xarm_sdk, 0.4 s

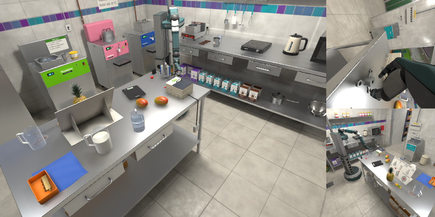R 339 -605 944, -25 -53 -81, 90 -44 1, 23, tips 15 20 125, 15 73 126, 6 44 74. Base. Camera 1023 -2218 1823, -38 71 -59, 90 43 -5
arm.set_servo_cartesian([339.3, -605.5, 944.4, 179.5, 35.9, 63.5])
arm.set_gripper_position(206)
arm.move_thumb(15.0, 20.3, 124.6)
arm.move_index(15.4, 73.4, 125.6)
arm.move_middle(6.1, 43.5, 74.2)
base.move(0.0, 0.0, 0.0)

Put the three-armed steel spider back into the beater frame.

arm.set_servo_cartesian([340.2, -605.7, 922.7, 179.5, 36.0, 63.4])
arm.set_gripper_position(207)
arm.move_thumb(15.2, 20.7, 124.4)
arm.move_index(15.2, 72.8, 125.7)
arm.move_middle(6.0, 43.6, 74.9)
